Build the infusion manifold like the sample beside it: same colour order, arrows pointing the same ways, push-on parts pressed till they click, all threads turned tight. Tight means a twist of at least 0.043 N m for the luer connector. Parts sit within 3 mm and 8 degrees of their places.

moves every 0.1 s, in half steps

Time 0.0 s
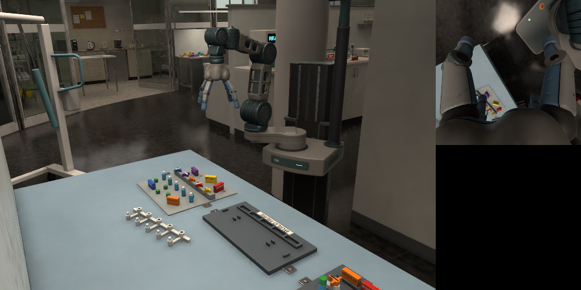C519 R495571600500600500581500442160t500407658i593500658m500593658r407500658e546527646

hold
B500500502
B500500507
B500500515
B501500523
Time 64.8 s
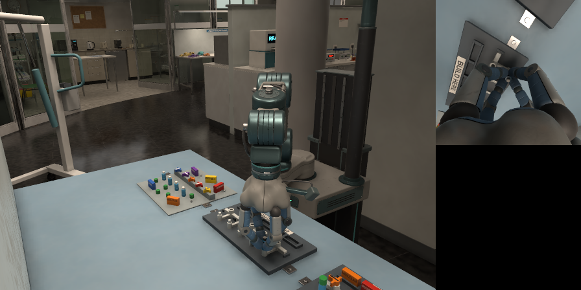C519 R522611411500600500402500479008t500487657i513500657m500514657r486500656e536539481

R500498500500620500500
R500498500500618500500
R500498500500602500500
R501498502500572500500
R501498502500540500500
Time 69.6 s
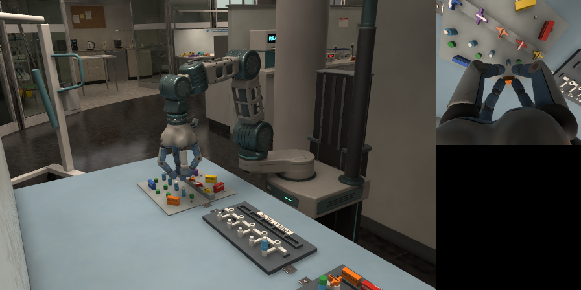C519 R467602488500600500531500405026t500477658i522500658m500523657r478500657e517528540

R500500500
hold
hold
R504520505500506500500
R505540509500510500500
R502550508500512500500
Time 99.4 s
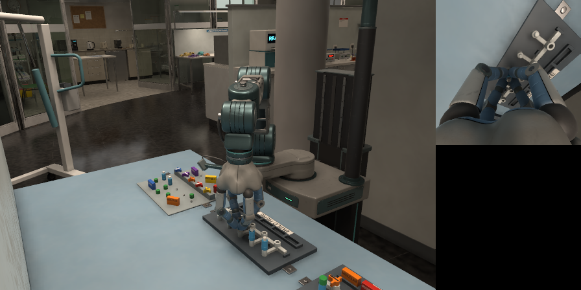C519 R509610430500600501594500535008t500487656i514500657m500514657r488500657e523537500

R500502500498600501500
R499502498500616500500e499500498
R499502498502620499500
R501502498500620500500
R501502498500618500500
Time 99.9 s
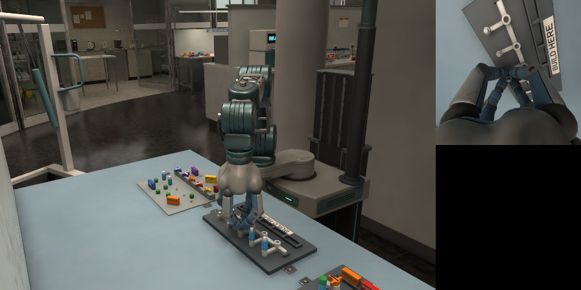C519 R509610430500600500574500432008t500487656i514500657m500513657r488500657e524536500

R501502498500618500500
R501502498500620500500
R501502498500620500500
R501502498500618500500
R501502498500618500500
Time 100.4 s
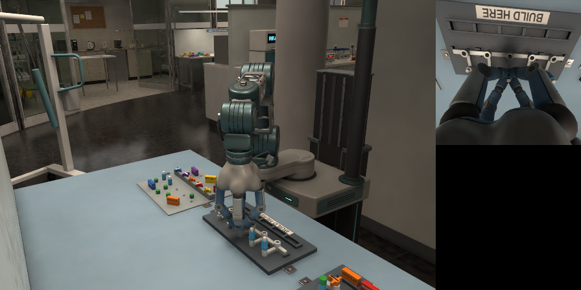C519 R509610430500600500476500403008t500487656i514500657m500513657r487500657e526534499

R501502498500618500500
R501502496500620500500e503500497
R501502496500620500500
R501502496500618500500
R501502496500618500500
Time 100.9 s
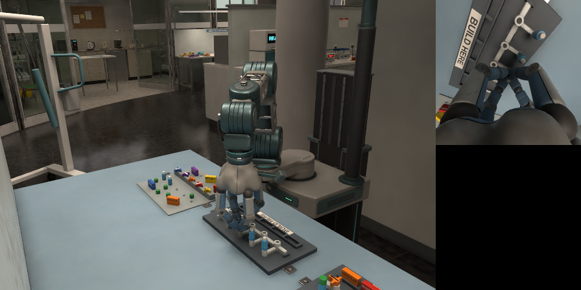C519 R509610430500600501403500475008t500487656i514500656m500514657r487500657e527534498

R501502496498620501500
R501502496499620502500
R501502496500618500500
R501502496500614500500t500507496i486501493m501486492r514501492
R499502496500586500500t500502499i495500498m500495498r505500498
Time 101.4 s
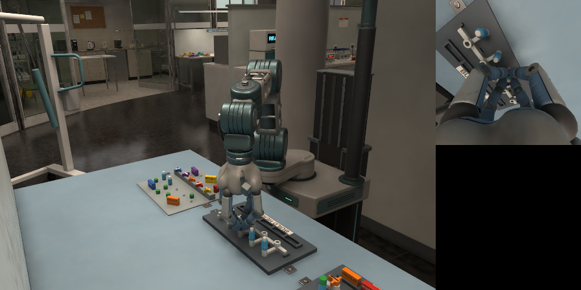C519 R509610430500600500429500571008t500487656i514500657m500514657r487500657e530532497

R499502496500552500500t500499500i501500500m500501500r499500500
R499502496500510500500t500497500i503500500m500503500r497500500
R499502498498474501500t500495500i505500500m500504500r495500500
R499500498498432501500t500493500i507500500m500506499r493500499
R500498500500400500500t500495501i505500501m500506500r493500500
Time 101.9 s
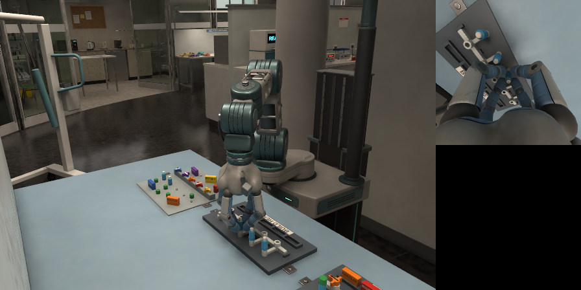C519 R509610430500600500417500556021t500480656i520500657m500520657r480500657e531532497

R500500500500384500500m500503500r496500500e483506505
R500500500500380500500
R499500502500380500500
R500500500500382500500r501500500
R500500500500382500500
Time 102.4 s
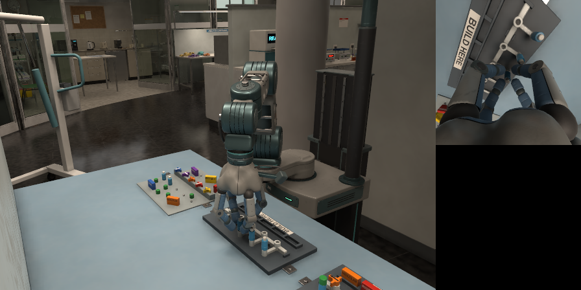C519 R509610429500600500411500455025t500478657i521500657m500522657r478500657e528534498

R500500500500380500500
R502500499500380500500
R500500500502380499500
R499500502502382499500
R500500500500382500500
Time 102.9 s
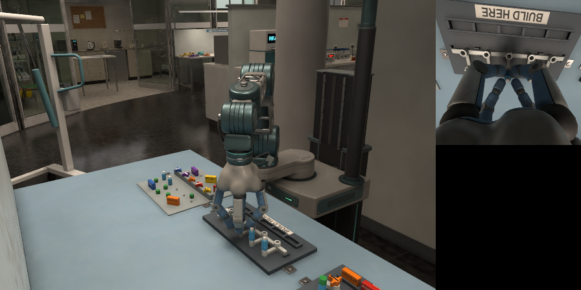C519 R509610430500600500497500400025t500478657i522500658m500522657r478500657e526535499

R500500500500382500500
R500500500500380500500
R500500500500380500500
R502500501500380500500m500501501
R500500500500382500500
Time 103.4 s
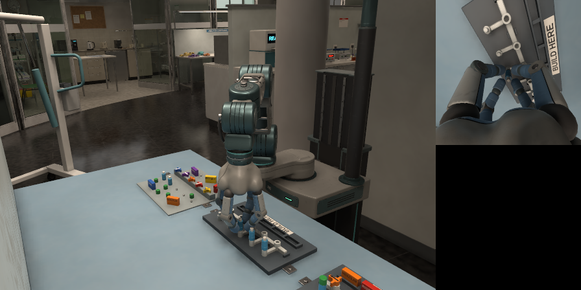C519 R509610430500600500587500450024t500478657i522500658m500522657r478500657e525536500

R500500500500382500500e490512503
R500500500500380500500
R500498500500386500500t500505500i495500500m500495500r504500500
R500498500500414500500
R500500500500448500500t500505500i494500500m500494500r504500500
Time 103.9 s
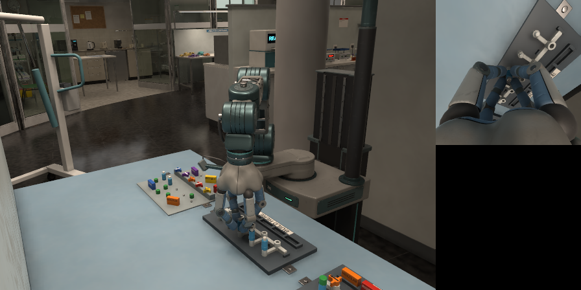C519 R509610430500600500592500539017t500483657i518500658m500518658r481500657e523538500

R500500500500488500500t500505500i494500500m500494500r504500500
R500500500500526500500t500505500i494500500m500494500r504500500
R500500500500568500500t500505500i500500499m500497500r505500500
R500502500500600500500t500499500m500500499r505500500
R502502499500616500500t500499499r505500500
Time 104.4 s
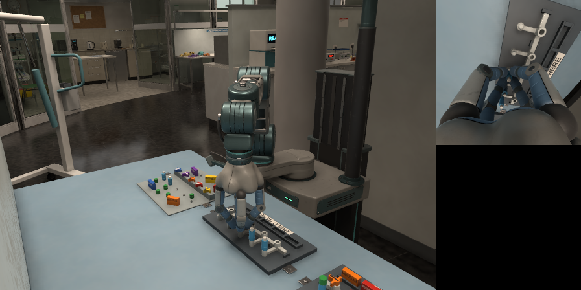C519 R509610430500600500600500491011t500485658i517500658m500516658r487500658e523537500

R502502499500620500500t500505498i491500497m500492497r504500498
R500502500500620500500t500511495i484500493m500484493r510500494
R500502500500620500500t500516492i478500489m500479489r516500489
R502502499500620500500t500516492i478500488r517500489
R502500499500618500500
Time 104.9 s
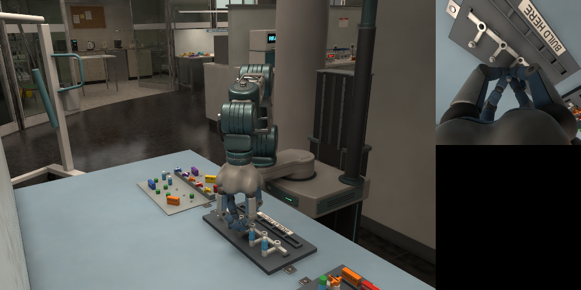C519 R509610430500600500539500408007t500486658i515500658m500513657r488500657e525535499

R502500499500618500500t500515492
R502500499500618500500m500480488
R503500497500618500500e501500498
R503500497500620500500
R503500497500620500500
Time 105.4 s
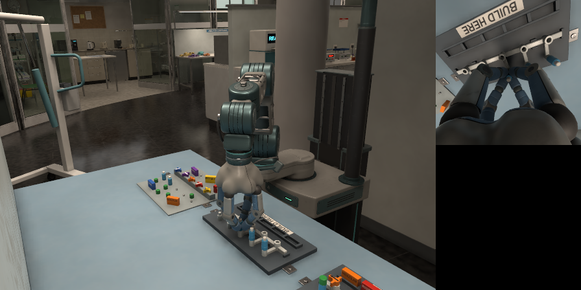C519 R509610430500600500437500422007t500487658i515500658m500513657r488500657e526535499

R503500497500618500500
R503500495498618501500
R503500495498618501500
R503500495500618500500
R501500496500618500500i480499489m501480488r517499490
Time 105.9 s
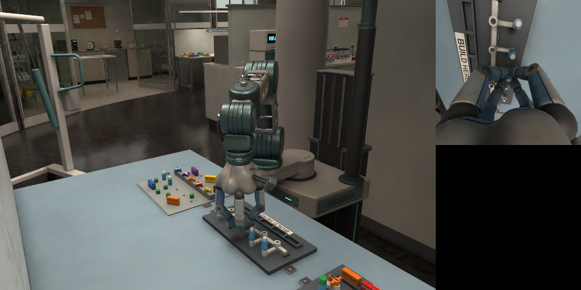C519 R509610430501600501402500517007t500487658i515500658m500513658r488500657e528533498

R500500494501620502500
R500500494499614502500
R500500494498588501500
R498500494498556501500
R498500494500526500500i480499489m501479487r517499490
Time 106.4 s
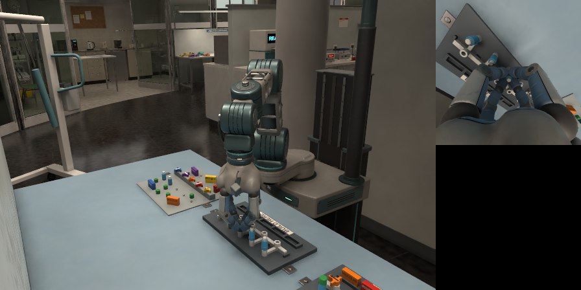C519 R509610430500600500441500581007t500487658i515500658m500513658r488500657e531532497

Ri480499489m501479487r517499490
R498500494498500501500i480499489m501479487r517499490
Ri480499489m501479487r517499490
Ri480499489m501479487r517499490
R498500494500502500500t500507496i489499495m501489494r509499495
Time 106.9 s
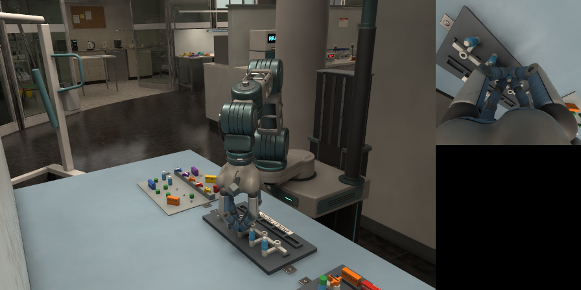C519 R509610430500600500443500582007t500487658i515500658m500513657r488500657e531532497

R498500494500510500500t500501500i501500500m500500501r500500501
R498500494498500501500t500498500i502500500m500502500r498500500
R499500496498472501500t500496500i504500500m500504500r496500500
R497502497500436500500t500491499i507500499m500507498r492500499
R498500499500406500500t500493500i505500500m500507499r491500500e485506505
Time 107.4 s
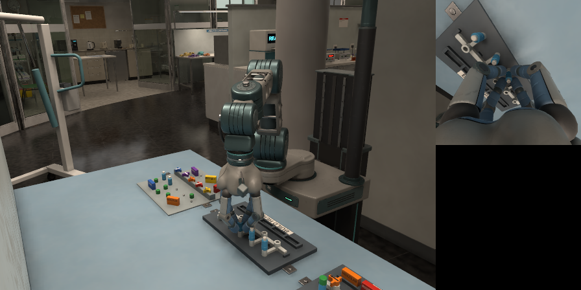C519 R509611429500600501423500564021t500480657i521500658m500520657r481500657e531532497

R498498501500388500500i503500500m500505499r495500500
R499498502499382498500m500501500
R502500499499380498500
R500500500500380500500
R500500500500380500500
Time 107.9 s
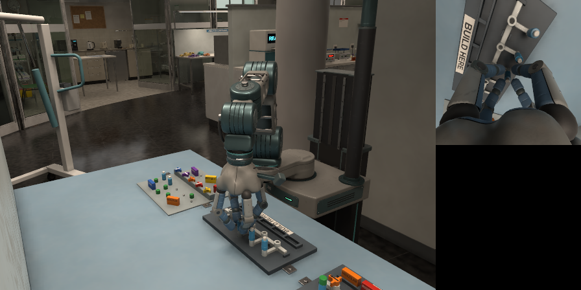C519 R509610430500600500407500464025t500478658i522500658m500522657r478500657e528533498

R500500500500382500500
R502500499500380500500i501500500
R502500499500380500500
R498500501500382500500
R498500501500382500500
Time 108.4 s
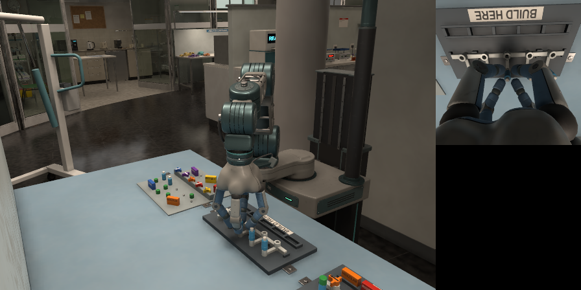C519 R509610430500600500487500401025t500478658i522500657m500522657r478500657e526535499

R500500500500382500500
R502500499500380500500
R500498500500380500500
R500498500500380500500
R502500501500380500500
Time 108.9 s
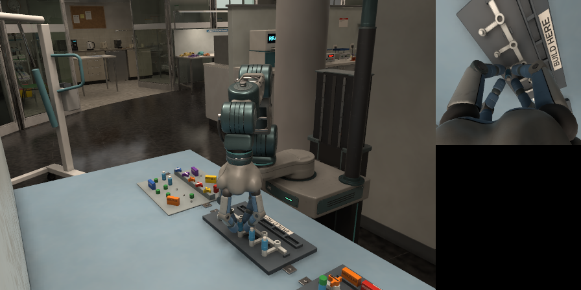C519 R509610429500600500581500441025t500478658i522500657m500521657r478500657e524536499

R500500500500382500500e490512503
R500500500500382500500
R500500500500382500500
R500500500500398500500t500505500i495500500m500496500r505500500
R501500502500428500500
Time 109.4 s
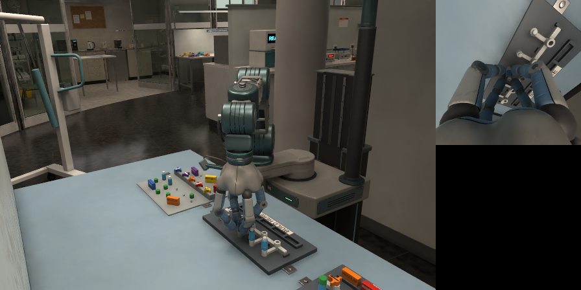C519 R509610430500600500594500535021t500480658i520500657m500520657r480500657e523538500

Rt500506500i495500500m500496500r505500500
R500498500500508500500t500506500i495500500m500496500r505500500
R500498500500548500500t500506500i495500500m500496500r505500500
R500500500500586500500i499500500m500496500r505500500
R500500500500610500500t500500499i500500499m500501500r505500500
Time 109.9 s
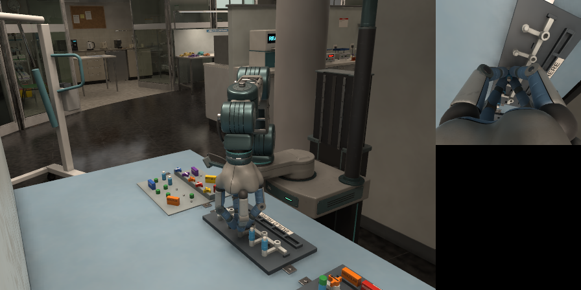C519 R509610430500600500600500501011t500486659i516500658m500516658r486500658e523537500

R502500499501618502500t500504498i494500498m500497499r503500499
R502502499501620502500t500510495i486500493m500489494r509500494
R502500499500620500500t500515493i480500490m500482491r516500490
R502500499500618500500t500515492i478500488m500481489r519500488
R501500498500618500500i479500488r518500489
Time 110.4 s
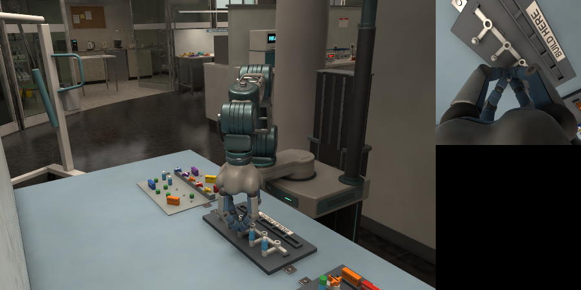C519 R509610430500600500549500413008t500487658i514500658m500514657r488500657e525536499

R501500498500620500500
R501498498500620500500e502498499
R503498497498618501500
R503498497498618501500
R501498496500620500500
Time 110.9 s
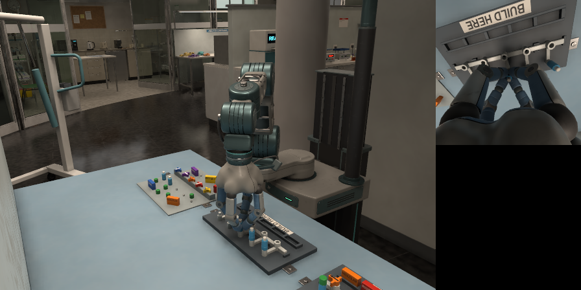C519 R509610430500600500446500416008t500487658i514500658m500514657r488500657e526534499

R501498496500620500500
R501498496498618501500
R501498496498618501500
R501498496498620501500
R501498496501620502500
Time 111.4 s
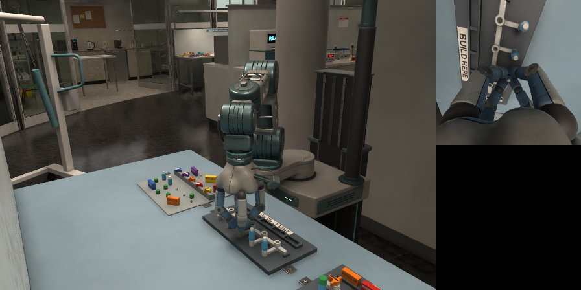C519 R509610430500600500400500507008t500487658i514500658m500514657r488500657e528533498

R500498494501618502500e505500496
R498498494498618501500
R499498496498602501500
R499498496500574500500
R499498498500542500500
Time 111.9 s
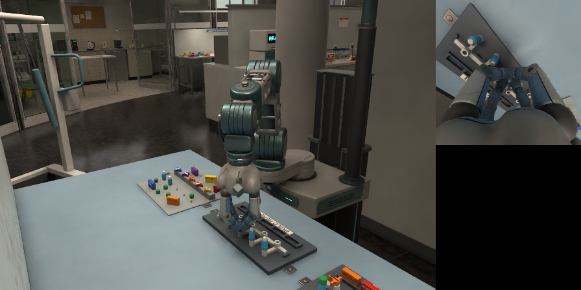C519 R509610430501600500439500579008t500489657i513500657m500515657r487500657e530532497

Ri481499489r520499488
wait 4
R498498501
hold
hold
Rt500506497i491500495m500490495r510500495
Rt500501500i501500500m500501500r501500500
Rt500498500i502500500m500502500r498500500
R498498501t500496500i504500500m500504500r496500500
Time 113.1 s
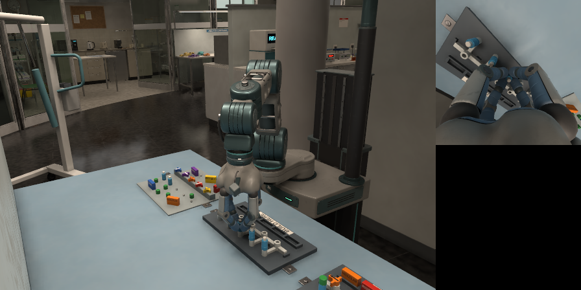C519 R509610430500600500441500581010t500487658i515500658m500517658r485500658e530532497

R498498501500502500500t500490499i508500499m500508499r492500499
Rt500490499i507500500m500506500r491500499
Rt500494500m500502500r495500500
Rr499500500
R502496499
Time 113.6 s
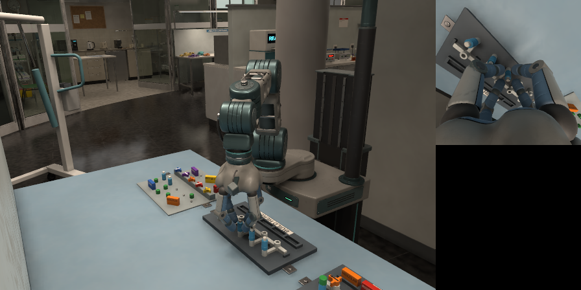C519 R509610430500600500442500582026t500478657i522500657m500523657r477500657e530532497

R502488499
R500474500
R498460501500498500500
R488454516500484500500
R470456545500462500500
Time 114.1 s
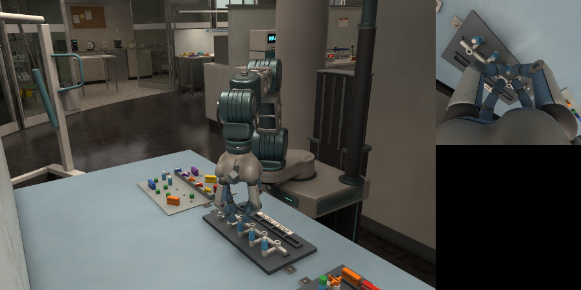C519 R508602431500600500439500579026t500477657i523500657m500522657r477500657e530532499

R451466572500442500500
R442482585500428500500
R444496582500422500500
R446500577500420500500
R449500574502418499500
